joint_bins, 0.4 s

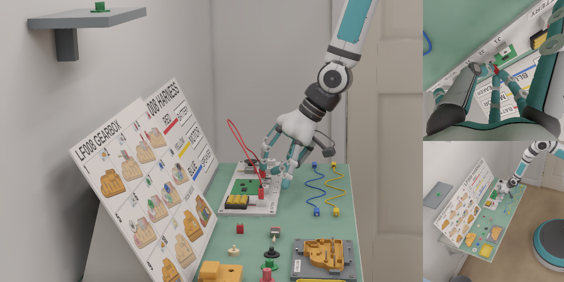R joints 5 55 106 24 -17 -13, 676 -86 60, 55 -17 -81, 78 -24 58, 15, tips 0 -11 147, 112 -37 129, 11 14 149, -5 17 149, -113 -37 129. Torso joints 778. Camera 1033 1455 521, -14 -96 -24, -99 15 -4

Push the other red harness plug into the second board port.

128 125 129 132 130 124 0 128 128 128 128 128 128 126 125 125 128 124 125 128 128 128 128
